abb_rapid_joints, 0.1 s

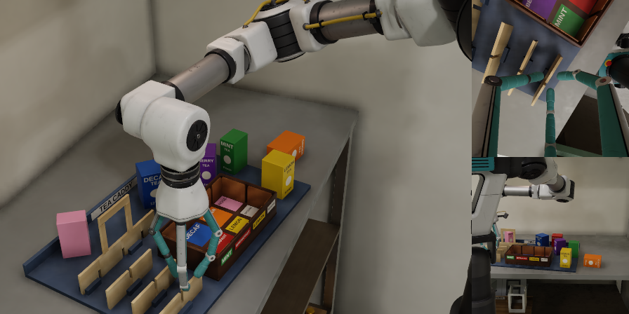R joints 56 48 -69 102 -113 89 86, 459 -173 79, 0 1 -100, -81 58 0, 27, tips 0 -20 200, 17 10 200, -17 10 200. Torso joints 452. Base. Camera 445 659 869, -7 -83 -55, -100 9 0
MoveAbsJ [55.6,47.9,-69.4,102.4,-113.4,88.6,86.2], vmax, fine, tool0;
g_MoveTo 26.8;
Set_thumb [0.0,-19.9,199.7];
Set_index [17.1,9.9,199.6];
Set_middle [-17.0,9.9,199.6];
Set_torso [452.4];
Set_base [0.0,0.0,0.0];

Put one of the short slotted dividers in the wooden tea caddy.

MoveAbsJ [54.4,47.6,-69.9,101.4,-114.5,87.1,85.8], vmax, fine, tool0;
g_MoveTo 26.9;
Set_thumb [0.0,-19.6,199.6];
Set_index [16.9,10.2,199.6];
Set_middle [-16.9,10.2,199.6];
Set_base [0.0,-0.1,0.0];
